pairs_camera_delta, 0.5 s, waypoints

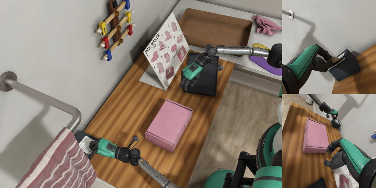R 257 -41 1323, -4 66 75, -86 36 -36, 30, tips 15 24 124, 24 69 125, 7 69 125, -10 40 66, -21 39 60. L -229 260 1196, -74 29 61, 60 69 40, 0, tips 15 -40 123, 24 -50 125, 6 -52 124, -10 -42 56, -22 -41 51. Base. Camera 1195, -4 -62 -79

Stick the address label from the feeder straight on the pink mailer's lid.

R: position x=+0 y=+0 z=+0 grip=+1 thumb thumb_x=+0 thumb_y=+1 thumb_z=+0 index index_x=+0 index_y=+0 index_z=+0 middle middle_x=+0 middle_y=+0 middle_z=+0 ring ring_x=+0 ring_y=+0 ring_z=-1 little little_x=+0 little_y=+0 little_z=+0 | L: position x=+29 y=-20 z=-51 rotation rx=+0.0 ry=+0.0 rz=+0.0 thumb thumb_x=+1 thumb_y=-9 thumb_z=-3 index index_x=-2 index_y=+6 index_z=-3 middle middle_x=-1 middle_y=+4 middle_z=-2 ring ring_x=+0 ring_y=-1 ring_z=-1 little little_x=+1 little_y=+0 little_z=+0 | base forward=+0 left=+0 turn_left=+0.0
